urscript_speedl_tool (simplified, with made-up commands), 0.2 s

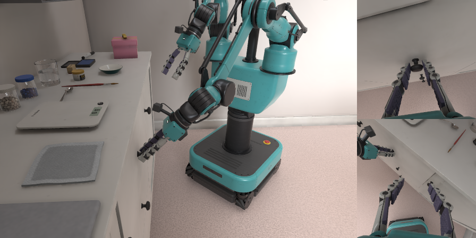R -32 282 921, -52 79 -34, -55 0 83, 69. L -114 467 641, -71 70 -3, -5 -1 100, 33. Camera 561, 0 47 88, 100 1 0

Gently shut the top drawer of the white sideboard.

right: speedl(in_tool([0.001, 0.001, 0.001, 0.00, 0.00, 0.00]), a=5)
right: rq_move(104)
left: speedl(in_tool([0.013, -0.002, 0.013, 0.00, 0.01, 0.00]), a=5)
left: rq_move(254)
